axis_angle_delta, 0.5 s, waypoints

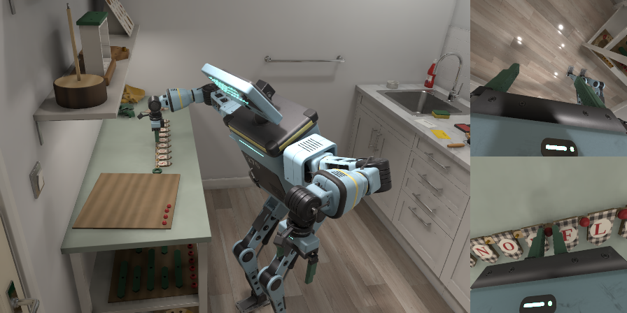R 289 -713 32, -2 -1 -100, -40 -92 1, 16. L 428 579 214, 0 0 -100, 0 -100 0, 110. Base. Camera 1034 1158 977, -50 -73 -47, -84 55 4

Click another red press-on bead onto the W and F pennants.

right position: 0.0 0.0 -1.8; rotation: 0.08 -1.00 -0.05 0.8; gripper: 0.0
left rotation: -0.10 -0.99 -0.07 0.1
base: 0.0 0.0 0.0
